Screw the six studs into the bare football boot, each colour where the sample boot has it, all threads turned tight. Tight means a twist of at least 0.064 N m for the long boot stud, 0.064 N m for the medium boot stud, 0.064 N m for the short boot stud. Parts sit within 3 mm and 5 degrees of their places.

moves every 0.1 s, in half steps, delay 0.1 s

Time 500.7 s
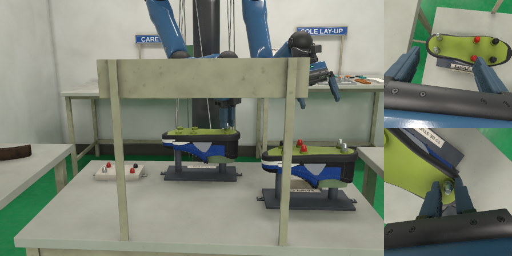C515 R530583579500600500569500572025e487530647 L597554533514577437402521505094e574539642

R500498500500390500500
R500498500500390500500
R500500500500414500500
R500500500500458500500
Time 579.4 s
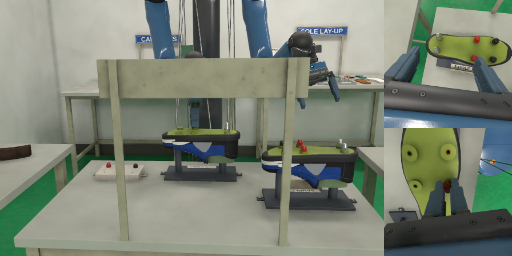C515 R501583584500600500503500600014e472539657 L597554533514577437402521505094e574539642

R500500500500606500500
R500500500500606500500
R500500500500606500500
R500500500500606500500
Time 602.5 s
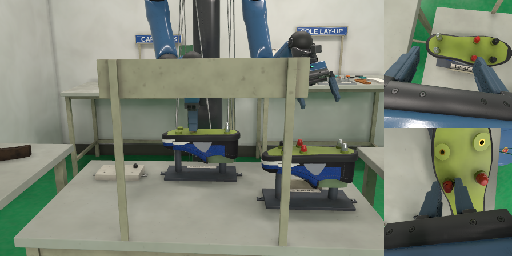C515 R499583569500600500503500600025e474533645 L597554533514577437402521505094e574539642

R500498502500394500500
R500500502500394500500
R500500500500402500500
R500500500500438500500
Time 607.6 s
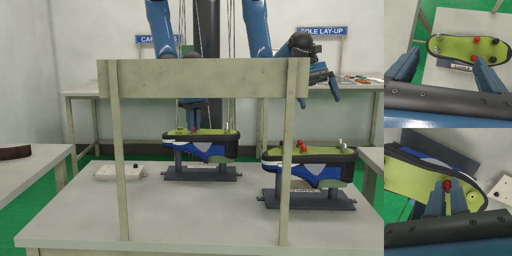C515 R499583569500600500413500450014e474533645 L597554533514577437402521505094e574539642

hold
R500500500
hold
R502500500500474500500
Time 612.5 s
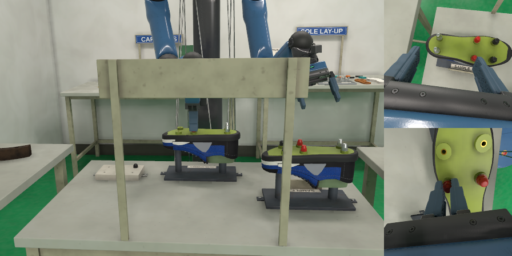C515 R499583569500600500518500598014e474533645 L597554533514577437402521505094e574539642

R498500502500606500500
R498500502500606500500
R498500502500606500500
R498500502500606500500
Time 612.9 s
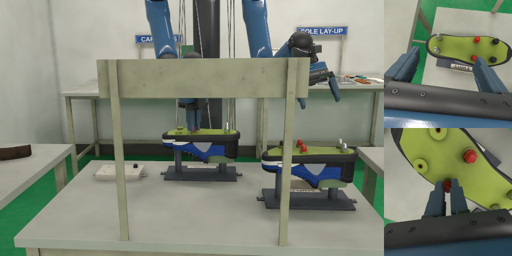C515 R499583569500600500584500555014e474533645 L597554533514577437402521505094e574539642

R498500502500606500500
R498500502500606500500
R498500502500606500500
R500500502500606500500
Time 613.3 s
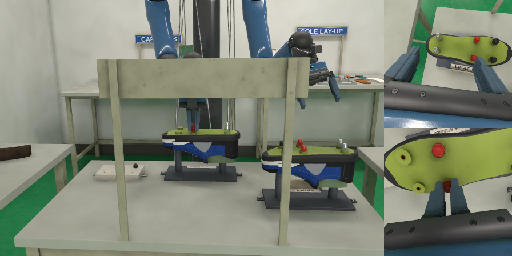C515 R499583569500600500597500478014e474533645 L597554533514577437402521505094e574539642

R500500502500606500500
R500500502500606500500
R500500502500604500500
R500500502500606500500
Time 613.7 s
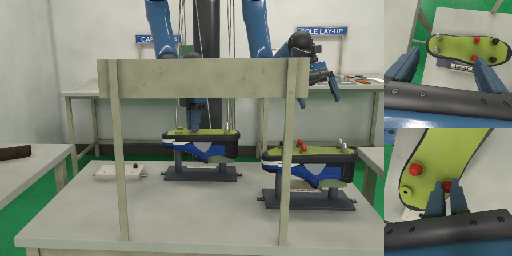C515 R499583569500600500552500414014e474533644 L597554533514577437402521505094e574539642

R500500502500606500500
R500500502500606500500
R500500502500606500500
R500500502500606500500
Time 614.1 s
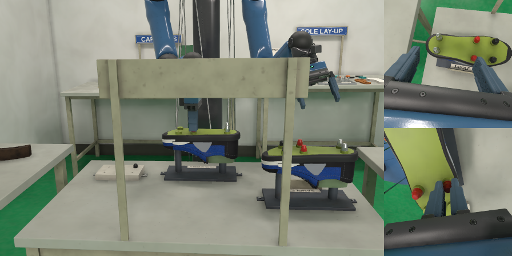C515 R499583569500600500474500403014e474533644 L597554533514577437402521505094e574539642

R500500502498606500500
R500500500498582500500
R500500500500538500500
R500500500500510500500
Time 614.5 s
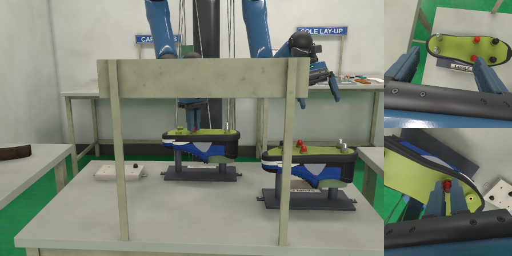C515 R499583569500600500416500446014e474533645 L597554533514577437402521505094e574539642

hold
hold
R500500500500500500511
hold
hold
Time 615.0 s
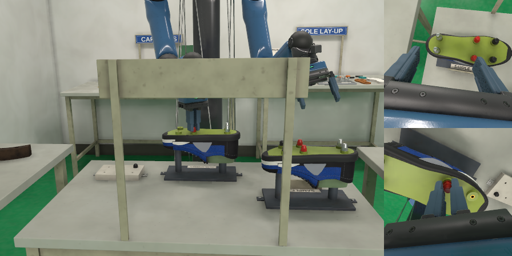C515 R499583569500600500414500450014e474533645 L597554533514577437402521505094e574539642

hold
hold
hold
R500498502500476500500
R500498502500432500500
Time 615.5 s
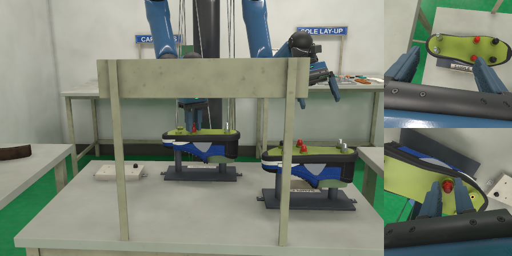C515 R499583569500600500414500450025e474533645 L597554533514577437402521505094e574539642

R500500500500404500500
R500500500500396500500
R500498500500394500500
R500498500500394500500
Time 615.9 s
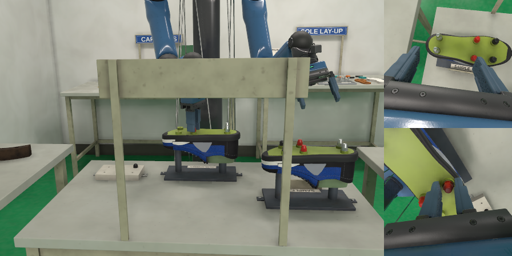C515 R499583569500600500460500408025e474533645 L597554533514577437402521505094e574539642

R500500500500394500500
R500500500500394500500
R498500502502394500500
R498498502502394500500
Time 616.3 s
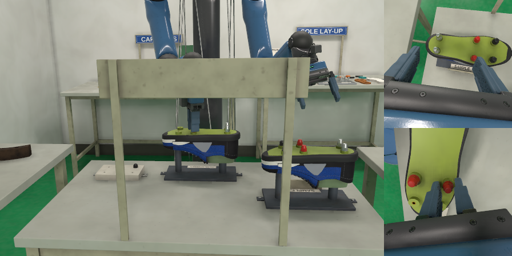C515 R499583569500600500539500408025e474533645 L597554533514577437402521505094e574539642

R500498500500394500500
R500500500500394500500
R500500500500394500500
R500500500500394500500
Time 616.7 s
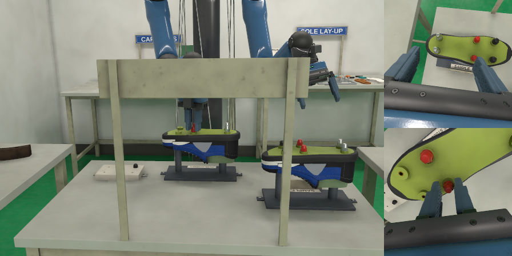C515 R499583569500600500593500464025e474533645 L597554533514577437402521505094e574539642

R500498500500394500500
R500500500500394500500
R500500500500394500500
R500500502500394500500
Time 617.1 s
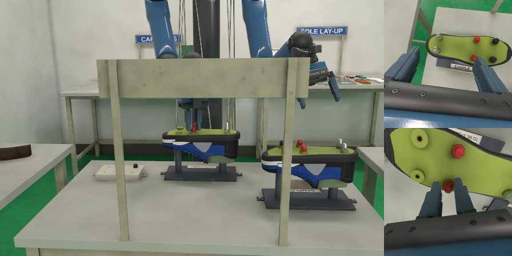C515 R499583569500600500590500543025e474533645 L597554533514577437402521505094e574539642

R500498502500394500500
R500498500500394500500
R500500500500394500500
R500500500500394500500
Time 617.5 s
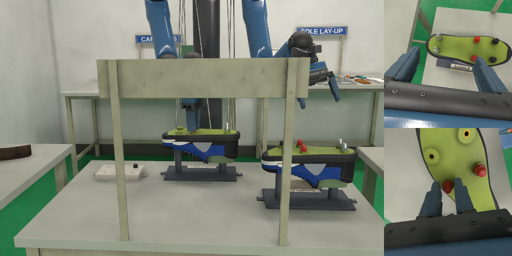C515 R499583569500600500532500595025e474533645 L597554533514577437402521505094e574539642

R500500500500394500500
R500498500500394500500
R500498502500394500500
R500500502500394500500
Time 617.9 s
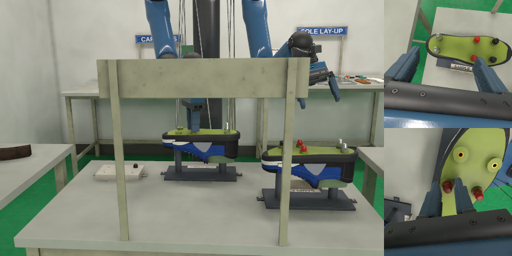C515 R499583569500600500454500589025e474533645 L597554533514577437402521505094e574539642

R500500500500418500500
R500500500500462500500
hold
hold
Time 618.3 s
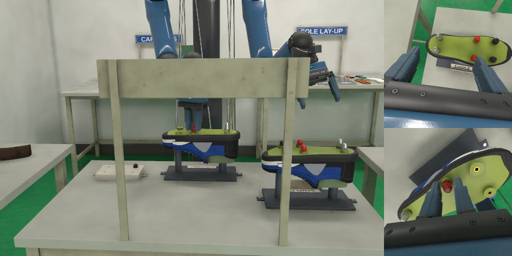C515 R499583569500600500413500549025e474533644 L597554533514577437402521505094e574539642

R500498500500500500500
hold
hold
R500500500500500500484
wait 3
